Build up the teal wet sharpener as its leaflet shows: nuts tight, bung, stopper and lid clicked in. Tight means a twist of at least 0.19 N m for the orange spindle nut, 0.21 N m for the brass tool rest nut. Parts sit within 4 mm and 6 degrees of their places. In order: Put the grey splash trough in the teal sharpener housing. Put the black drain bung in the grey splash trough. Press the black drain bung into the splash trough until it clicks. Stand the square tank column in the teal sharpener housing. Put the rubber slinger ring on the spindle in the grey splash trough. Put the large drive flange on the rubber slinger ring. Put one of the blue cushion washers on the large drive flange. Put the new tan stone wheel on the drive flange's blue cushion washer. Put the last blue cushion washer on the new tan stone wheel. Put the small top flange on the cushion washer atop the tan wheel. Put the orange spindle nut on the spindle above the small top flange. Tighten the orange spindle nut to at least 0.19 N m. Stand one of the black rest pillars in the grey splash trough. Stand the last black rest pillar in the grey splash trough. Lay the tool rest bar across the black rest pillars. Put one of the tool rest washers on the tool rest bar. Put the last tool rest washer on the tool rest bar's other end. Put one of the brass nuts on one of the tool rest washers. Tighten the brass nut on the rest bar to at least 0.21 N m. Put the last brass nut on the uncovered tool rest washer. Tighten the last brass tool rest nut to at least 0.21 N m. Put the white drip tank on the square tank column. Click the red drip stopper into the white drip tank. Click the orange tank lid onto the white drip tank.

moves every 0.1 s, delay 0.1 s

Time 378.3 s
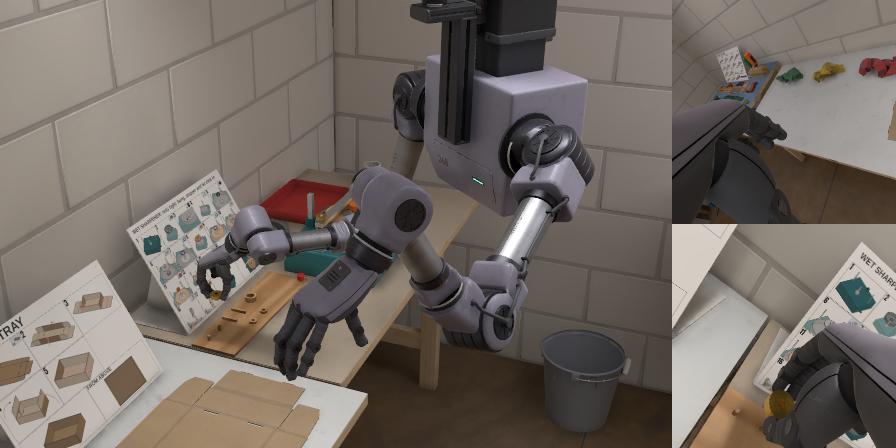C525 R428764715499600500407499536023t515527624i522565625m505565625r488542557l472539552e527728735 L495671506500600500589500546096t515512623i526395624m505394625r484394622l460398603e554685549

R529459502499482499500r500501499l500501499
R528462501499484499500
R526466500500485499500
R520474499500488499500
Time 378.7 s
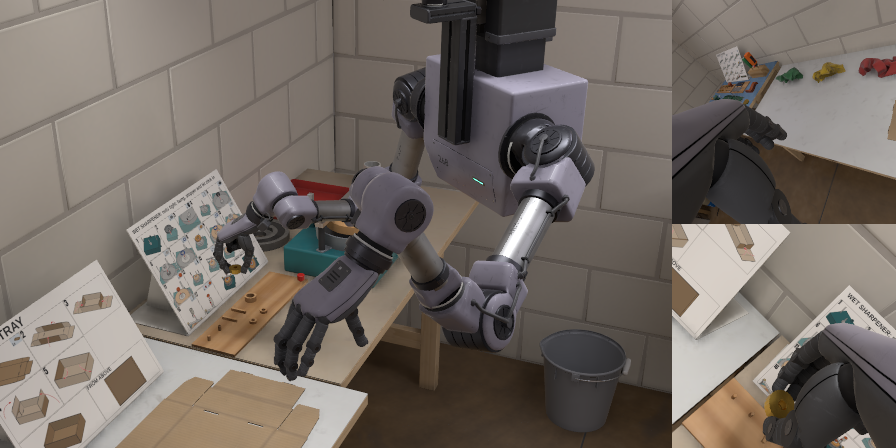C525 R440748716499600500401499512023t515527624i522565625m505565625r488542556l472540551e533722754 L495671506500600500589500546096t515512623i526395624m505394625r484394622l460398603e554685549

R513483499500492499500
R506491499
hold
R500500500
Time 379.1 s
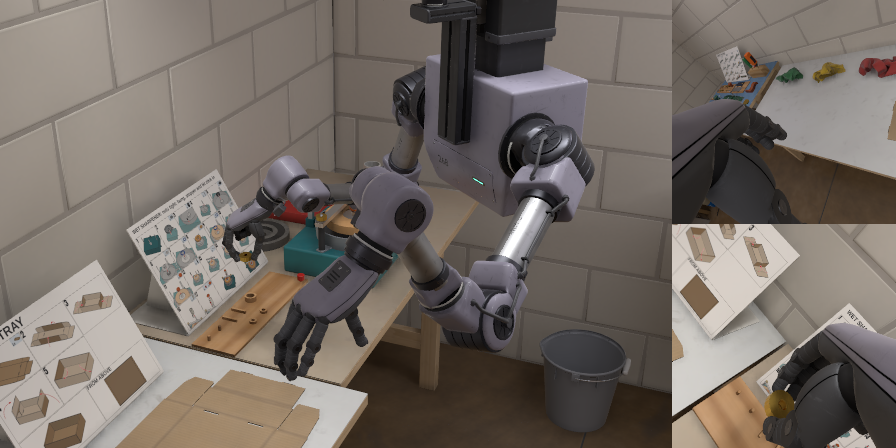C525 R444743715500600500400500505023t515527624i522565625m505565625r488542556l472540551e532718760 L495671506500600500589500546096t515512623i526395624m505394625r484394622l460398603e554685549

hold
hold
B495495496
B485487491
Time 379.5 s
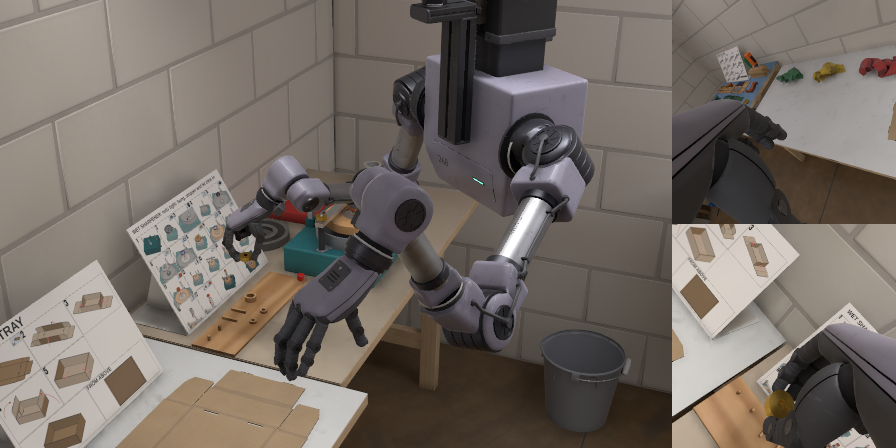C525 R444743716500600500400500505023t515527624i522565625m505565625r488542556l472540551e533718761 L495670506500600500589500546096t515512623i526395624m505394625r484394622l460398603e554686550

B474477484
B465469479
B459464475
B454460472
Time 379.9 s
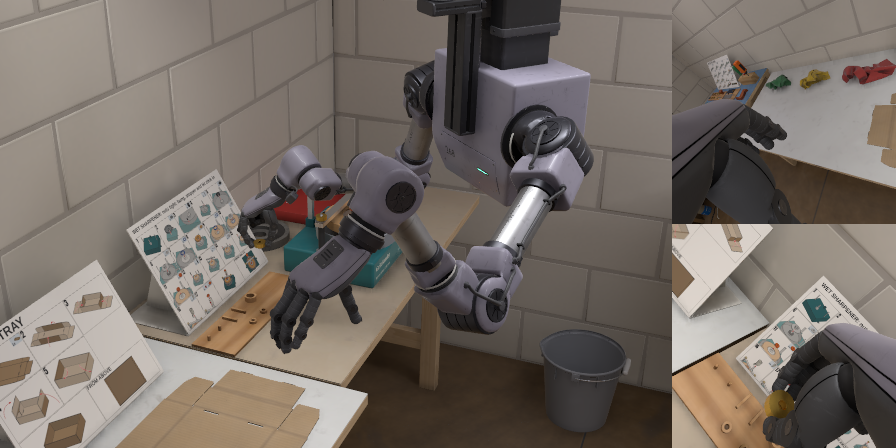C525 R454743741500600500401500511023t515527624i522565625m505565625r488542556l472540551e545718781 L492670529500600500591500541096t515512623i526395624m505394625r484394622l460398603e553685568

B454460472
B455461472
B459464474
B466470479
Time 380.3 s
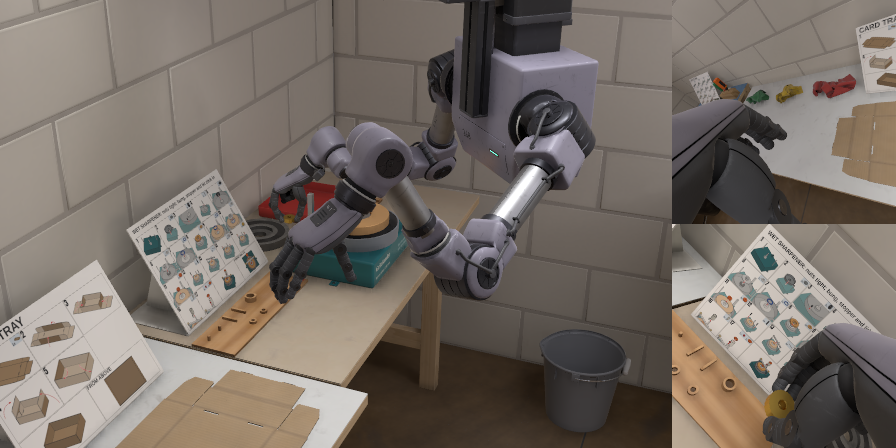C525 R470743775500600500402500519023t515527624i522565625m505565625r488542556l472540551e564717807 L491671560501600500594499533096t515512623i526395624m505394625r484394622l460398603e555685594

B475478485
B484486490
B494494495
B495492495
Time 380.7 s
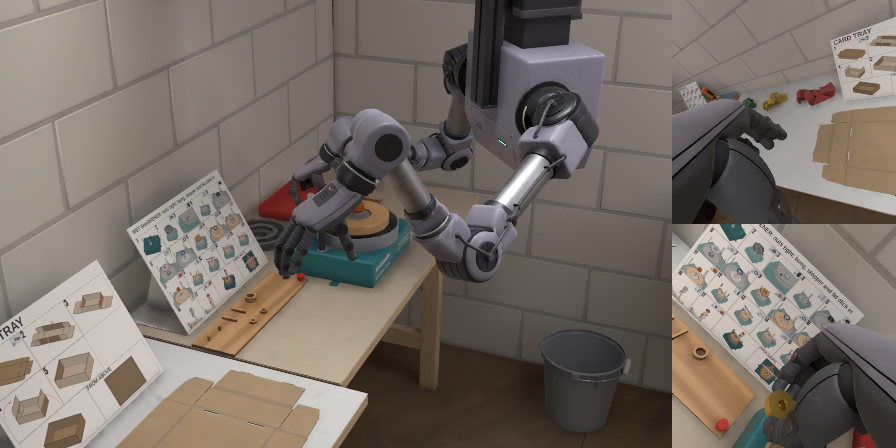C525 R478743788500600500403500523023t515527624i522565625m505565625r488542556l472540551e573717817 L491671573500600500595500530096t515512623i526395624m505394625r484394622l460398603e556686605

B489482490
B479470484
B472460478
B467454474
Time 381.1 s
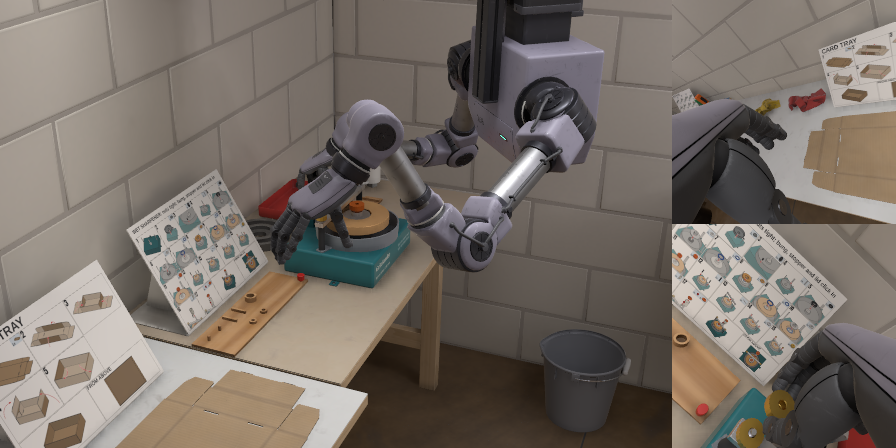C525 R484743806500600500404500527023t515527624i522565625m505565625r488542556l472540551e581718831 L489671590501600500597499526096t515512623i526395624m505394625r484394622l460398603e555685620

B464450471
B464449471
B466453473
B469457475
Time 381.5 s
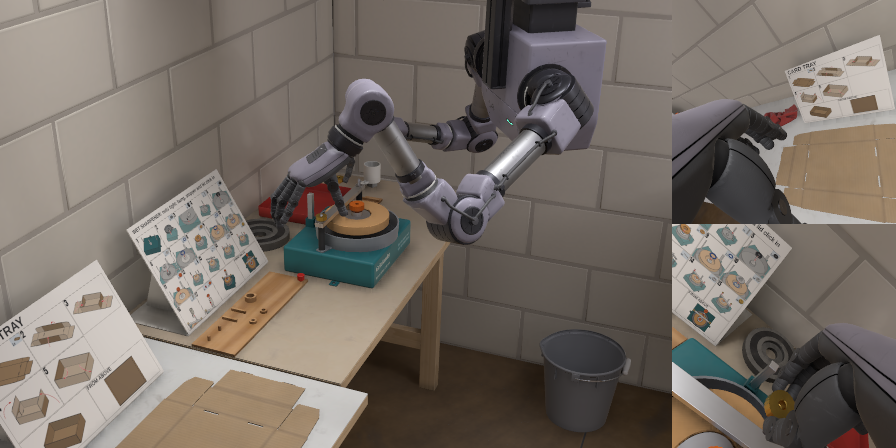C525 R501743840500600500406500535023t515527624i522565625m505565625r488542556l472540551e599717857 L487671625500600500598500517096t515512623i526395624m505394625r484394622l460398603e556685649

B476466480
B483475486
B492488493
hold
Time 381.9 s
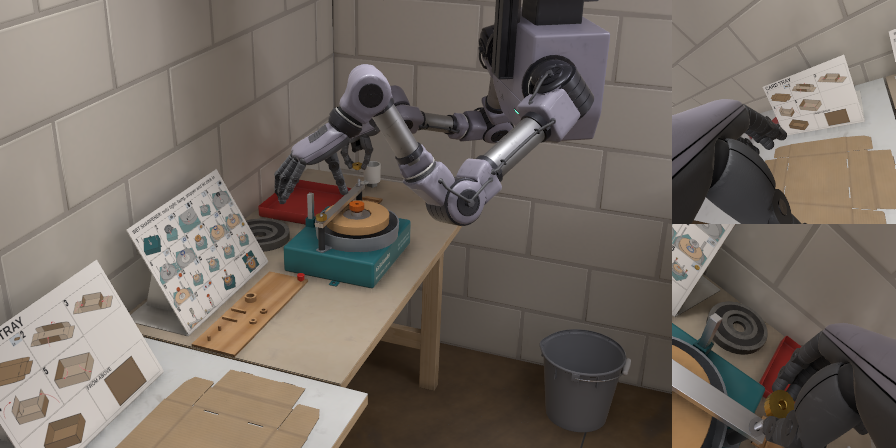C525 R511743858500600500408500539023t515527624i522565625m505565625r488542556l472540551e610717870 L487671643501600500599499513096t515512623i526395624m505394625r484394622l460398603e557686664

hold
hold
hold
hold
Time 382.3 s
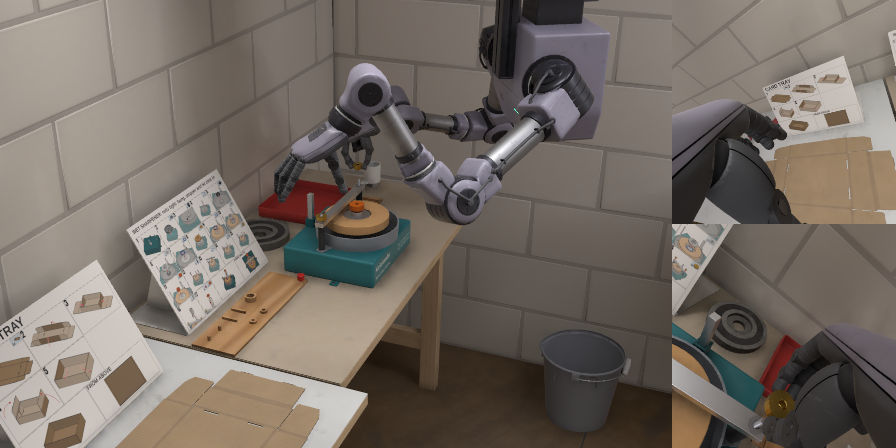C525 R510743857500600500408500539023t515527624i522565625m505565625r488542556l472540551e609718869 L487671642500600500599500513096t515512623i526395624m505394625r484394622l460398603e557686663

hold
R501502503
R503504505
R503506504
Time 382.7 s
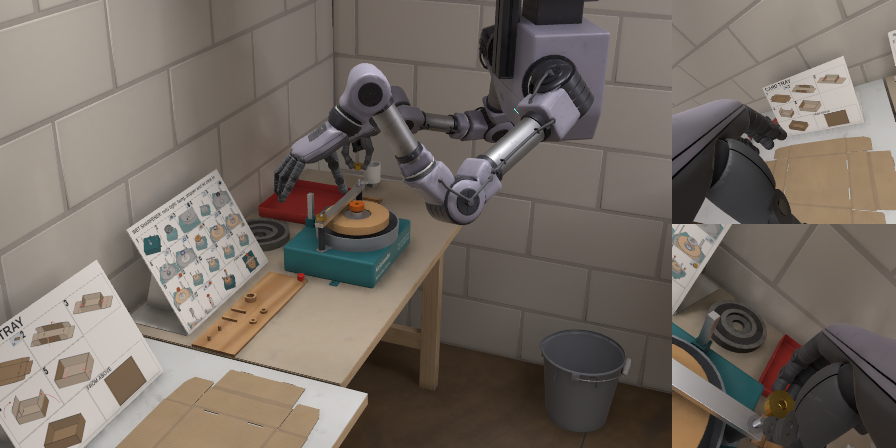C525 R511744858500600500408500539023t515527624i522565625m505565625r488542556l472540551e610716871 L487671643500600500599500513096t515512623i526395624m505394625r484394622l460398603e557685663

R501507501
hold
R500502500
hold
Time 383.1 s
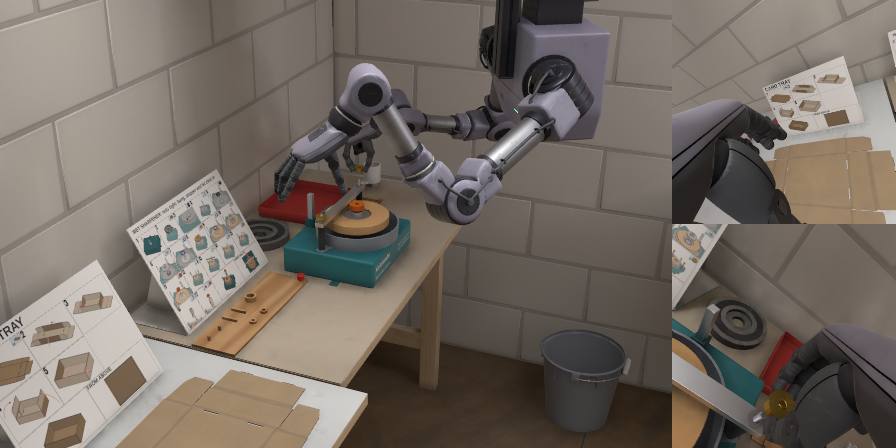C525 R511746859500600500408500539023t515527624i522565625m505565625r488542556l472540551e611716871 L487671642500600500599500513096t515512623i526395624m505394625r484394622l460398603e557686663

hold
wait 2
R499500499
hold
hold
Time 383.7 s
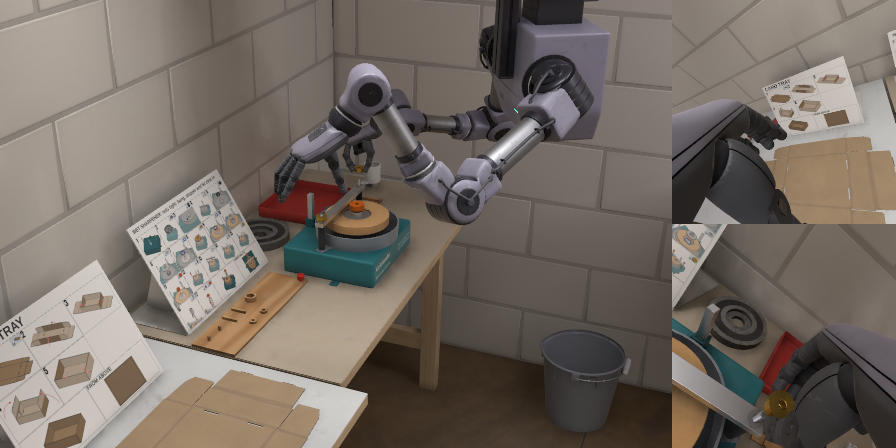C525 R511746858500600500408500539023t515527624i522565625m505565625r488542556l472540551e611717870 L487671643500600500599500513096t515512623i526395624m505394625r484394622l460398603e557686663

hold
R500504500
R501508500499500501500
R501510500
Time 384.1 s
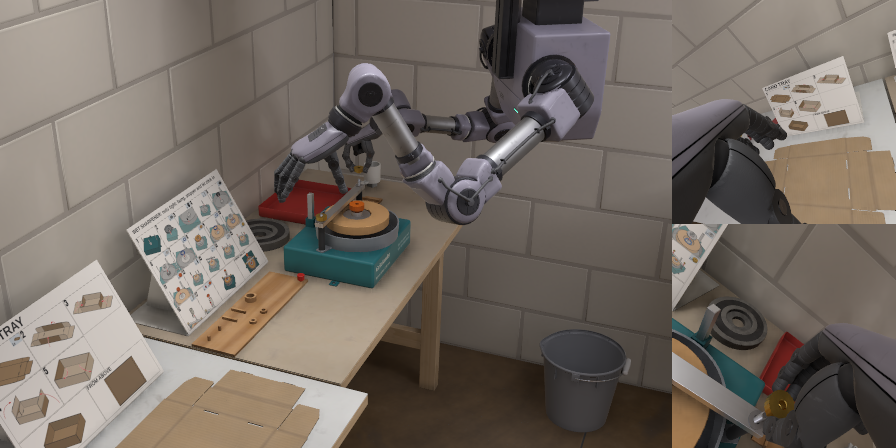C525 R511747858500600500408500539023t515527624i522565625m505565625r488542556l472540551e612717869 L487671642500600500599500513096t515512623i526395624m505394625r484394622l460398603e557686663

R501510500
R500509499
R500508500
R500507501
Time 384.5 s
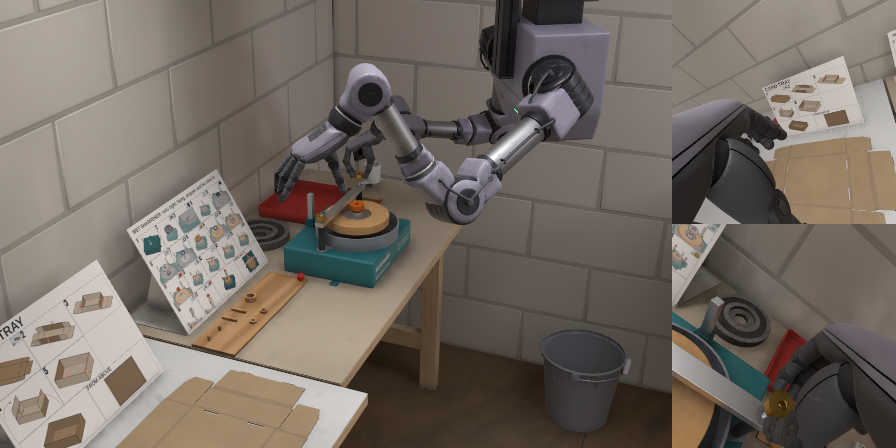C525 R511751858500600499408500539023t515527624i522565625m505565625r488542556l472540551e613719867 L487671642500600500599500513096t515512623i526395624m505394625r484394622l460398603e557686663

R500507500
R500507499t500510498i500493498m500495499
R500506500
R500504500
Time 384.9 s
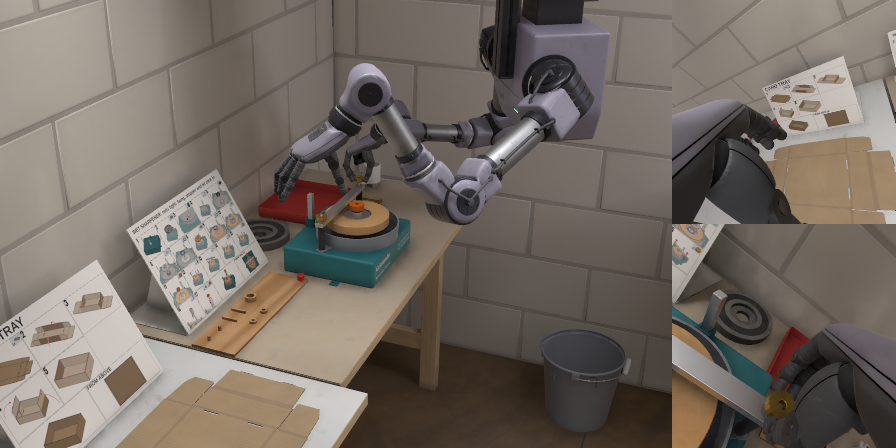C525 R511754858500600499408500539023t515527624i522565625m505565625r488542556l472540551e614720865 L487671642500600500599500513096t515512623i526395624m505394625r484394622l460398603e557686663

hold
hold
R499501500500507499500
R499501499501517499500
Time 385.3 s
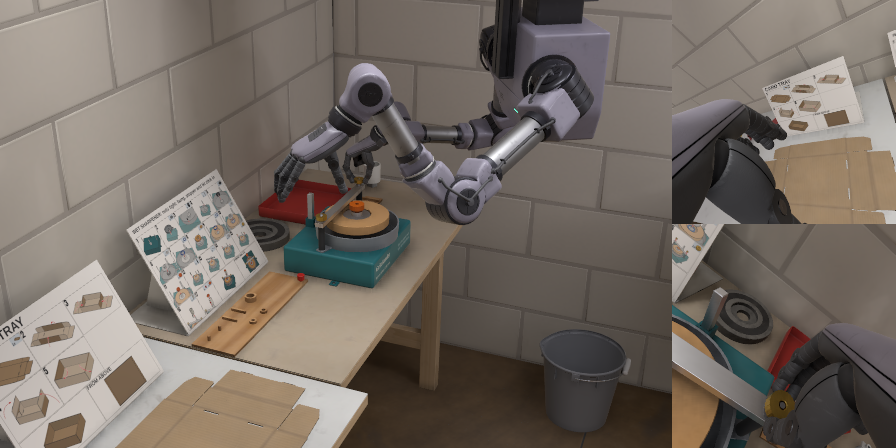C525 R511755858499600500408500540023t515527624i522564625m505565625r488542556l472540551e613721863 L487671643500600500599500513096t515512623i526395624m505394625r484394622l460398603e557686663

R499501499501531500500
R499501500500544500500
R499501500500550500500
R499501500500551499500t503511497i500495498
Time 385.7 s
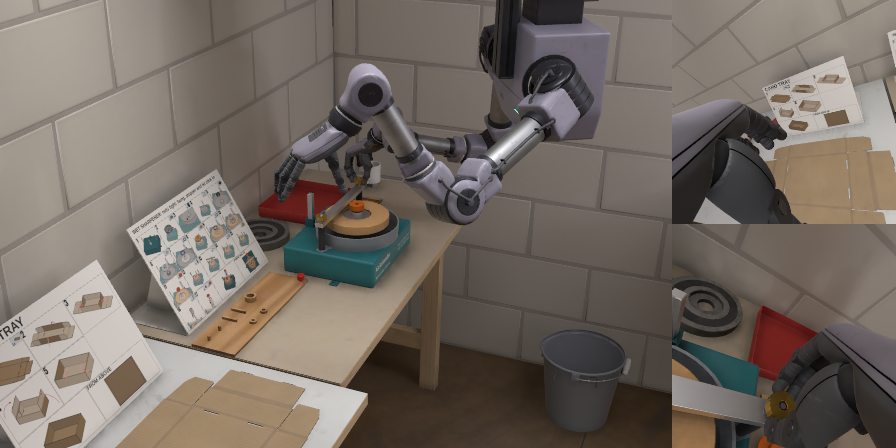C525 R511755858499600499446500584023t513526624i522564625m505564625r488542556l472540551e603730841 L487671643500600500599500513096t515512623i526395624m505394625r484394622l460398603e557686663

R499501500500552499500
R500500500501548499500
R499500500501530500500
R499500500501512500500
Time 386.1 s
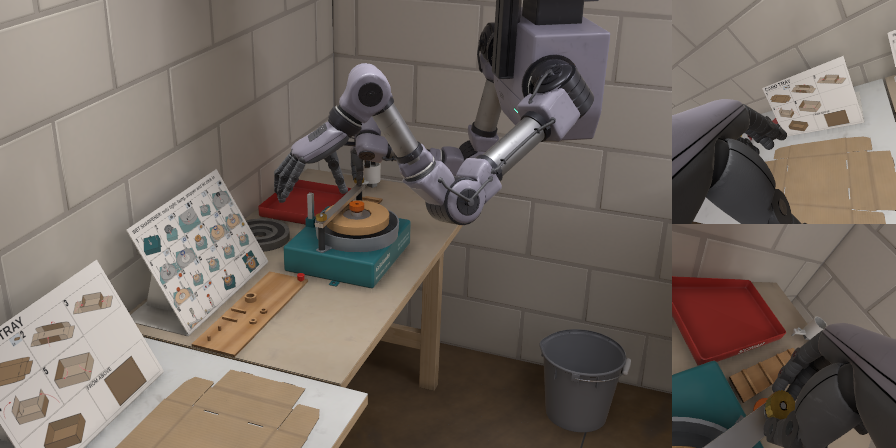C525 R511755859500600500504500600023t514527624i522564625m505565626r488542556l472540551e588731831 L487671643500600500599500513096t515512623i526395624m505394625r484394622l460398603e557686663

hold
hold
R499500500500496500500t502508498i500496499m500495498
R499500499500489500500t501503500i500499500m500498500
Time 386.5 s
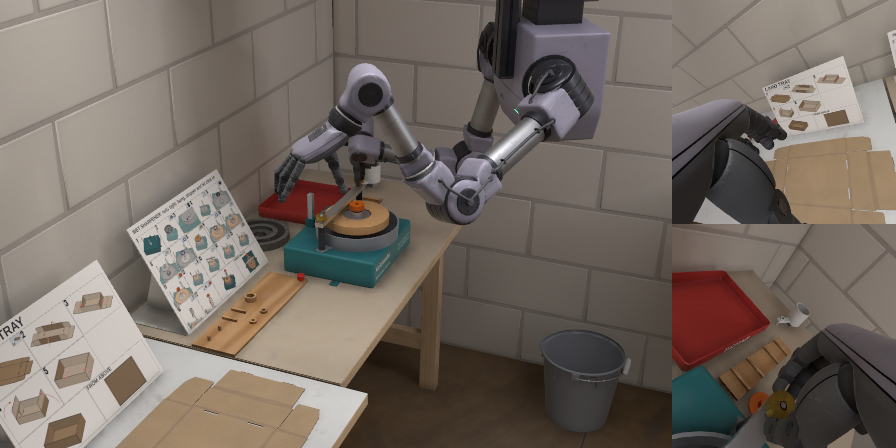C525 R511755859500600500508500600023t515527624i522564625m505565626r488542556l472540551e587730831 L487671643500600500599500513096t515512623i526395624m505394625r484394622l460398603e557686663

R499501499499472500500t500499500i500501500m500501500
R499501499499454500500
R500500499500445500500t500499500i500501500
R501500499500445501500t500499500i500502500m500501500
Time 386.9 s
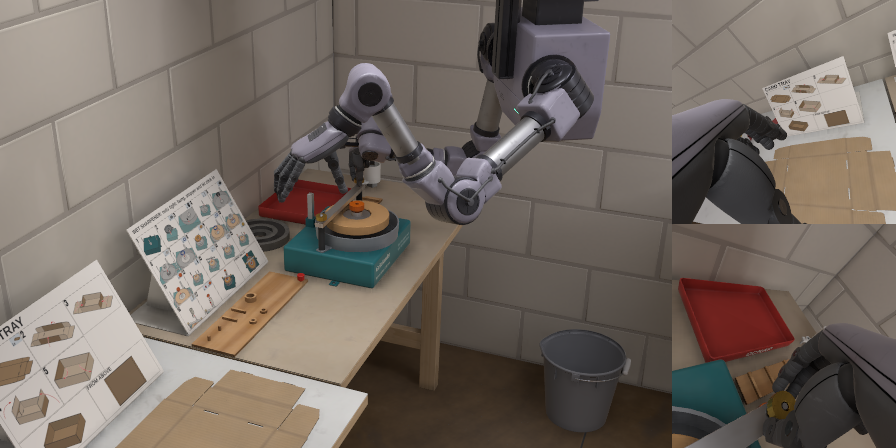C525 R511755858501600500461501592026t515525624i522566625m505567626r488542556l472540551e600731839 L487671642500600500599500513096t515512623i526395624m505394625r484394622l460398603e557685663

R501499499500444501500t500497500i500503500m500503500
R501499500500445501500
R501499499499443501500m500501500
R502500500498444500500m500501500r500500501l500500501
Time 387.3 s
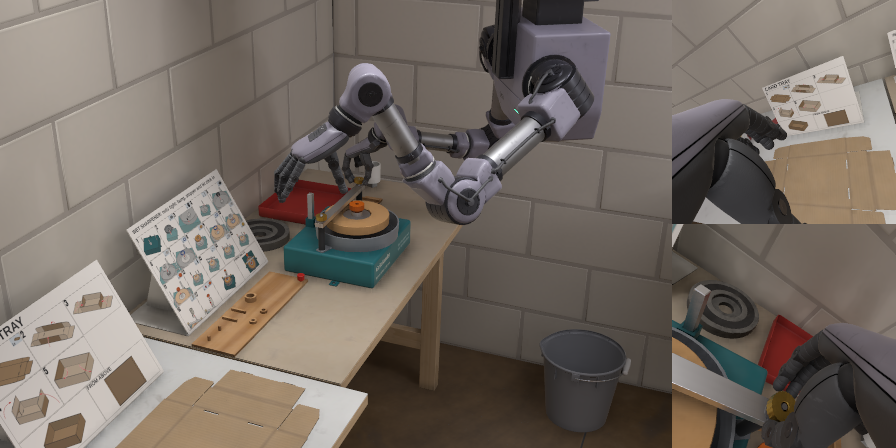C525 R511755858500600501406500534031t515522624i522568625m505569626r488542556l472540551e614717870 L487671642500600500599500513096t515512623i526395624m505394625r484394622l460398603e557685663

R502500499498445500500t500501500i500501500m500502499r500499505l500499504
R501499499498445500500i500502500r500497506
R501499501499448500500m500501500r500498507l500499504
R500499502499453500500r500499505l500499504
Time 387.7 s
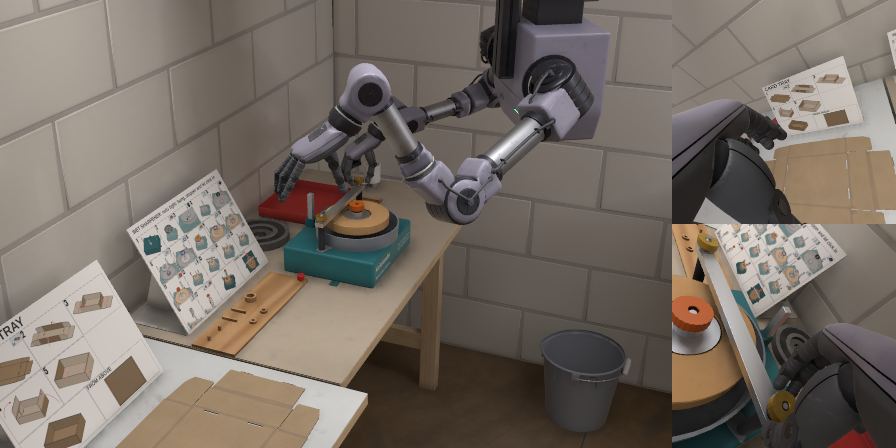C525 R512755858500600501410501456032t515523624i523570625m505571625r489540561l473539554e607688896 L487671643501600500599499513096t515512623i526395624m505394625r484394622l460398603e557685663

R500500502499455500500r500500504l500499504
R500499501499455499500l500499504
R500499500499452499500i500500501
R500499499499448499500
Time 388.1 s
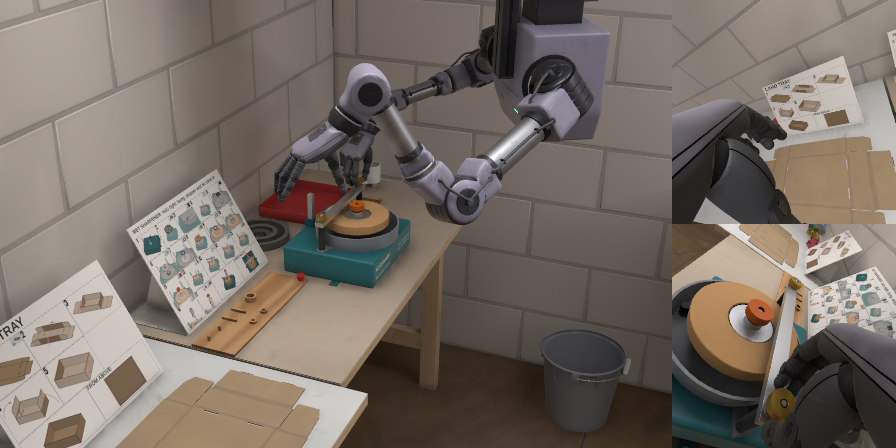C525 R512756859500600501457501410032t515523624i523570625m505571626r489540565l473538559e596691895 L487671643500600500599500513096t515512623i526395624m505394625r484394622l460398603e557686663

R501499499499451499500
R500498499499468499500
hold
R501500501500498499500
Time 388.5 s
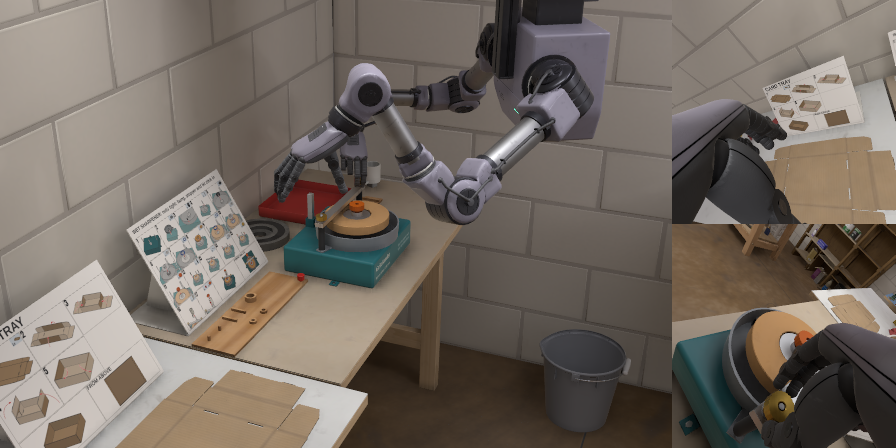C525 R512755858499600500511500401033t515523624i523570626m505571626r489540566l473538560e586701885 L487671642500600500599500513096t515512623i526395624m505394625r484394622l460398603e557686663

hold
hold
Ri500496500m500497500
Rt500504501i499494500m500494500
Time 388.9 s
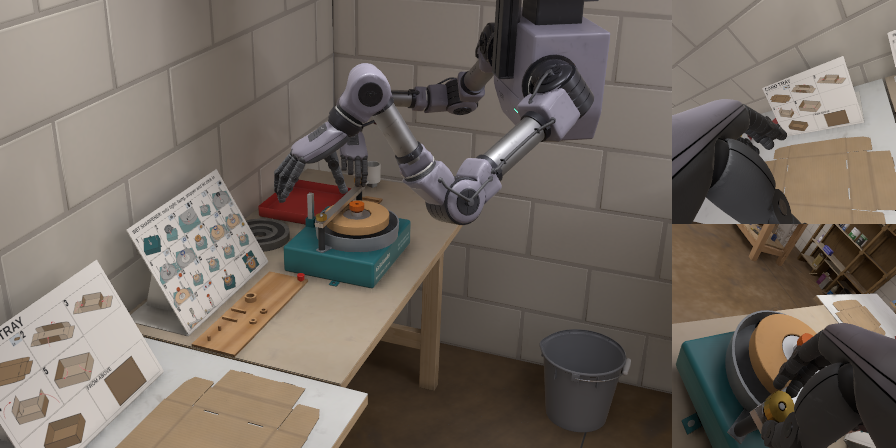C525 R512755858500600500511500401032t515523624i523570626m505570626r489540566l473538560e586702885 L487671642500600500599500513096t515512623i526395624m505394625r484394622l460398603e557686663

Ri499494500
Rt500504500m500495499
Rt500504499i500497499m500499499l500500499
Rt501512497i500494498m500496498r500500498l500500498
R500500500500505500500t502520494i499490497m500493497r500500497l500500497
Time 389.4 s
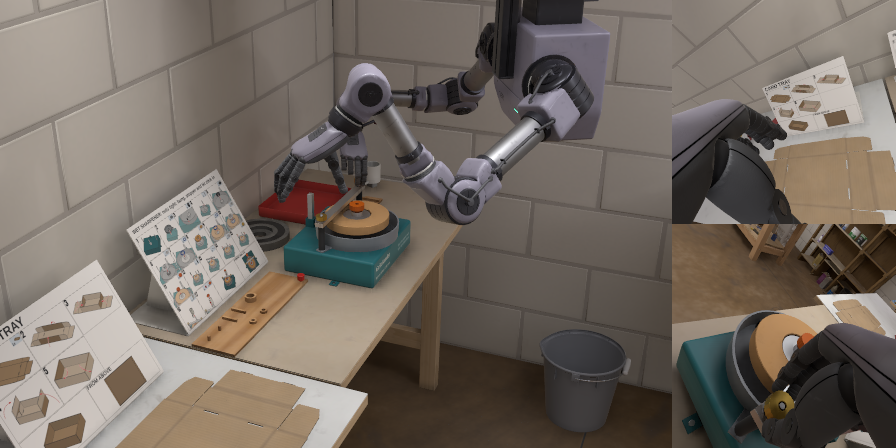C525 R512755858500600500511500401025t515525625i522564626m505565625r489540566l473538559e586702885 L487671642500600500599500513096t515512623i526395624m505394625r484394622l460398603e557686663

R500500500501526500500t502521494i499490497m500492497
R500501500501545500500t502521493r500500497l500500498
R500500500500551500500m500492497r500500497l500500498
R499500500500549501500t503519494i499489496l500500498
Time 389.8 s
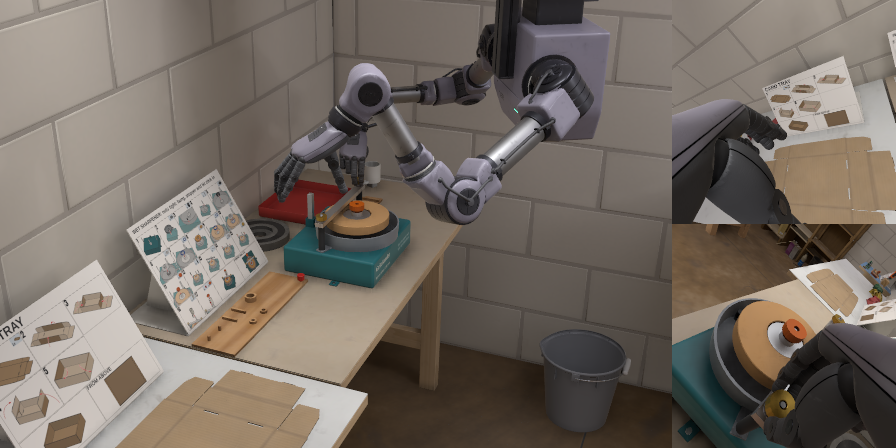C525 R512755858501600501467501406022t514528624i522564625m505565625r489540562l473538556e596689895 L487671643500600500599500513096t515512623i526395624m505394625r484394622l460398603e557685663

R499501499500546501500t503518494r500500497l500500498
R499500498499543501500
R499500498499545501500r500501497l500501498
R499500499500550501500t503521494l500501498
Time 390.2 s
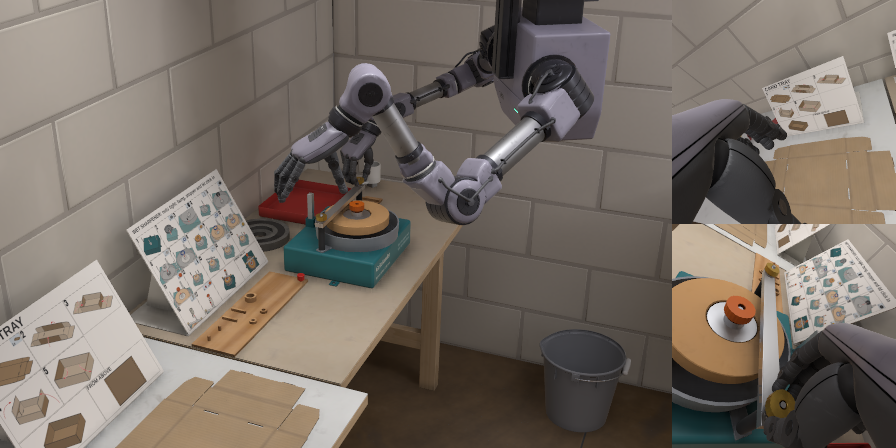C525 R511755858501600500416501446022t514527624i522563625m505564624r489540559l473538554e607689896 L487671643500600500599500513096t515512623i526395624m505394625r484394622l460398603e557686663

R499500499501554501500t503522493m500491496l500501498
R499500499501557501500t504522493i499489496r500501499l500501498
R498500500501559501500
R498500500501558500500i499489497r500501499l500501499
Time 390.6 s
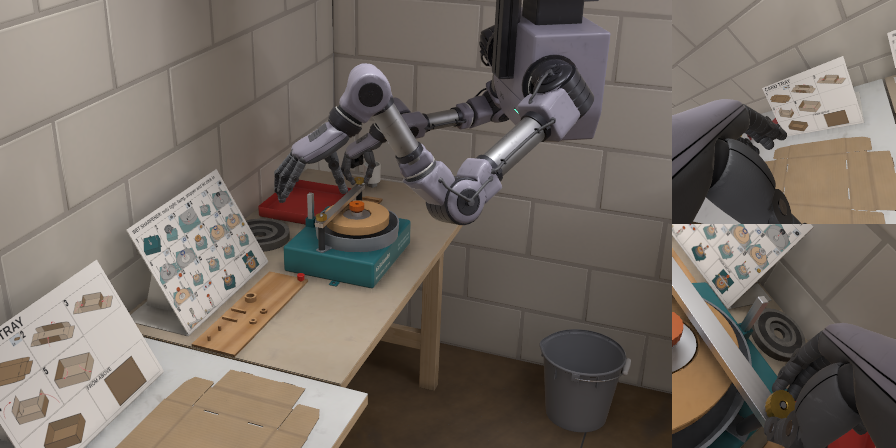C525 R511755858500600499403500522022t514527624i522563625m505564624r488541557l472539551e614718868 L487671643500600500599500513096t515512623i526395624m505394625r484394622l460398603e557686663

R499500500501557499500
R499500500501559499500
R499500500501558499500
R499500500501557499500
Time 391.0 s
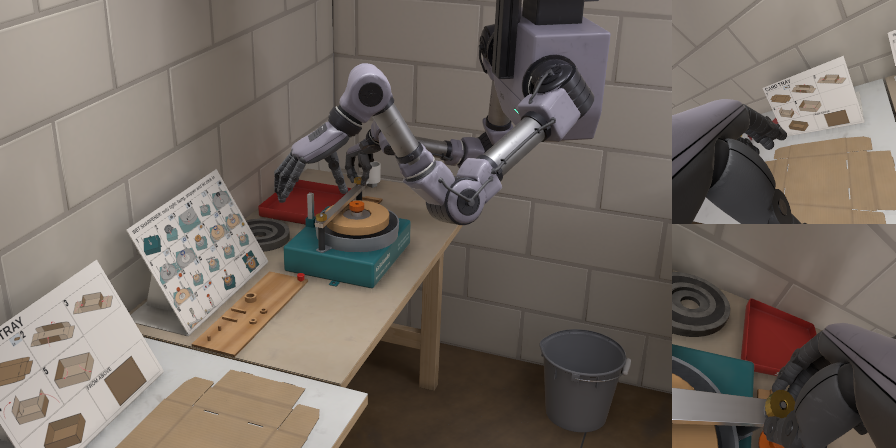C525 R511755859499600499451501587022t514527624i522563625m505564624r488542556l472540551e600731838 L487671642500600500599500513096t515512623i526395624m505394625r484394622l460398603e557686663

R499500500501552499500t503521494i499490497m500493498r500501500
R499499499501531499500
R499499499501511499500t504519495
Rt505518495i499490497m500492497
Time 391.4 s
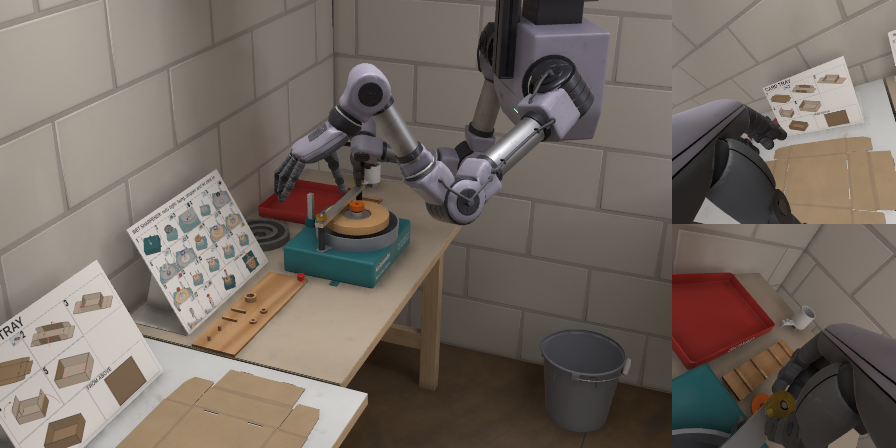C525 R511755859499600500508500600022t514527624i522564625m505565625r488543556l472540551e587731831 L487671642500600500599500513096t515512623i526395624m505394625r484394622l460398603e557686663

Rt504516495i499491497m500493497
Rt503511497i499494498m500495498
R499500499499496500500t500503499i500498499m500499499
R499500499499488500500t499500500i500501500m500501500
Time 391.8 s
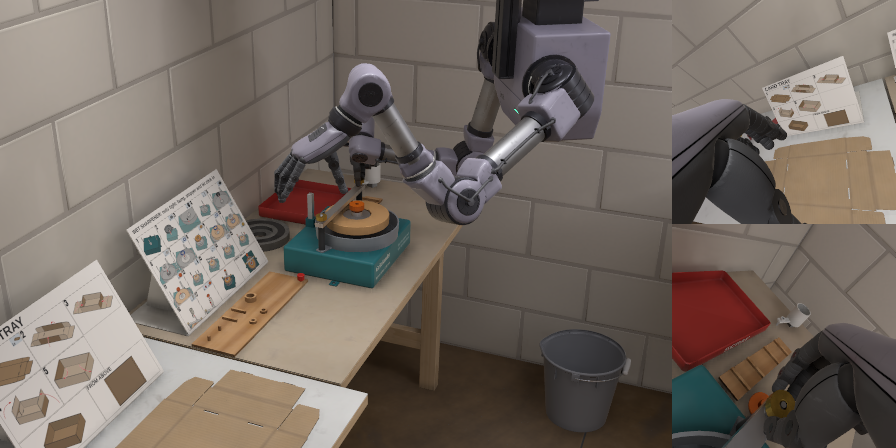C525 R511755859500600501508500600022t515527624i522564625m505565625r488543556l472540551e588731831 L487671643500600500599500513096t515512623i526395624m505394625r484394622l460398603e557686663

R499500499500470500500t499499500
R499500499500453500500t500499500m500501500
R501500499500446500500t500499500i500501500
R501500499500443500500t500497500i500503500m500503500
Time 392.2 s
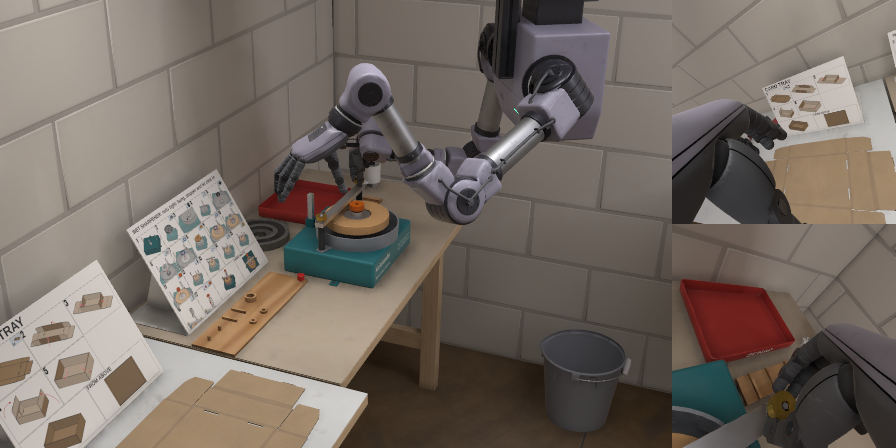C525 R510755858500600500460500592026t514525624i522565625m505567625r488543556l472540551e601731839 L487671642500600500599500513096t515512623i526395624m505394625r484394622l460398603e557685663

R501499499500443500500t500496500i500504500m500504500
R501499499499445500500m500503500
R502500499499445500500t500499500i500502500
R502500500499444500500i500502500r500498504l500499504
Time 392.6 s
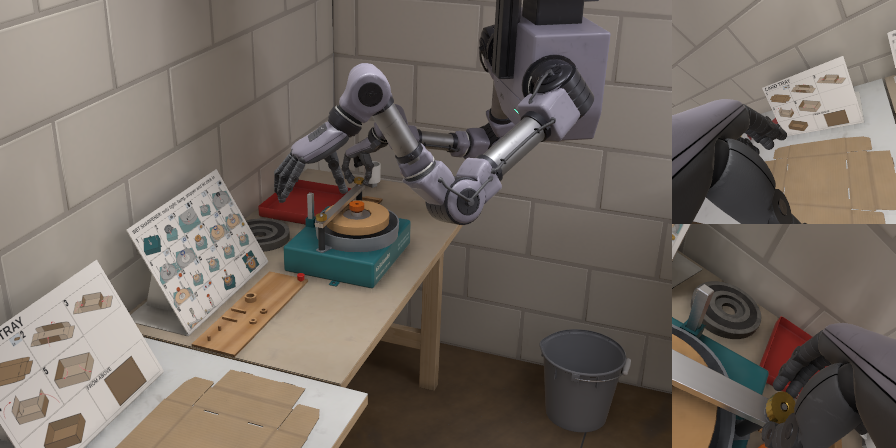C525 R511755858501600501405500533033t514521624i522569625m505570625r488543556l472540551e614716870 L487671642500600500599499513096t515512623i526395624m505394625r484394622l460398603e557685663

R502500500498444500500t501501500r500497506
R501499500498446500500r500497507l500499504
R501500501498449500500r500499506l500499504
R500500501499453500500r500500504l500499504
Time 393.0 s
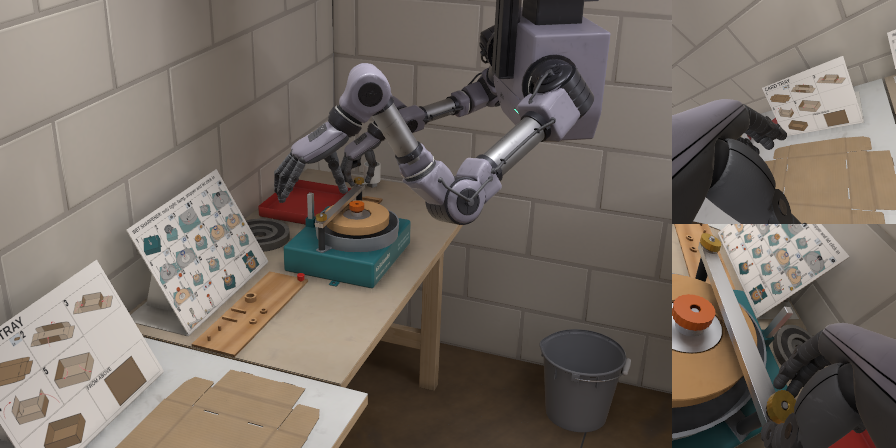C525 R512756858501600501415501447033t515522624i523571625m505570625r489540563l473539556e607688896 L487671643501600500599499513096t515512623i526395624m505394625r484394622l460398603e557685663

R500499502499455500500l500499504
R501499501499455499500r500500501
R500499501499452499500r500500501
R500499499499448499500
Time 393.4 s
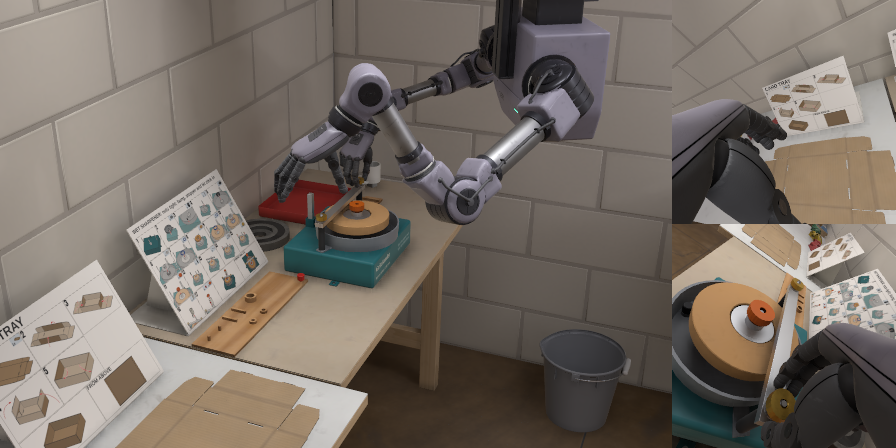C525 R512756859500600501458501409033t515522624i523571625m505570625r489540565l473538559e596691894 L487671643500600500599500513096t515512623i526395624m505394625r484394622l460398603e557686663

R500499499499452499500
R500499499499471499500
R501499500499489499500
R501500501500498499500
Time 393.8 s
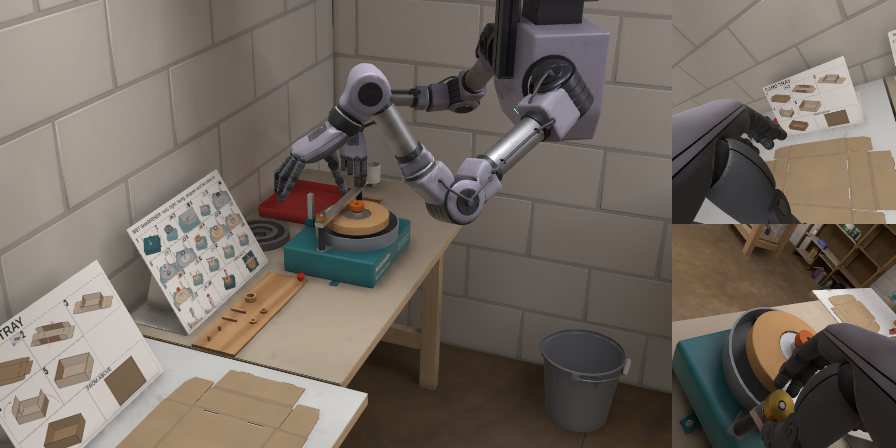C525 R512755858499600500510500401033t515522624i523571625m505570625r489540566l473538560e586701885 L487671642500600500599500513096t515512623i526395624m505394625r484394622l460398603e557686663

R500500500
hold
Rt500502500i500498500m500498500
Rt500504500i500495500m500496500
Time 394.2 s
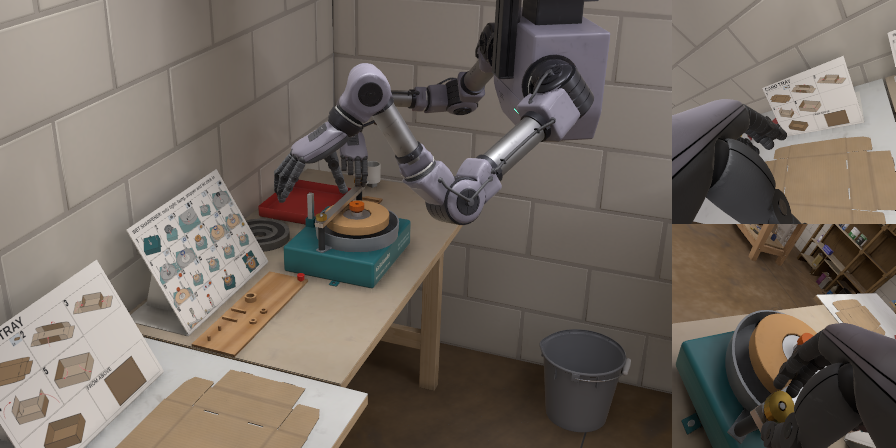C525 R512755858500600500511500401033t515522624i523571625m505570625r489540566l473538560e586702885 L487671642500600500599500513096t515512623i526395624m505394625r484394622l460398603e557686663

hold
Rt500504500i500495500m500496500
Rt500501500i500499500m500501500
Rt501511498i500496499m500496499r500500499l500500499
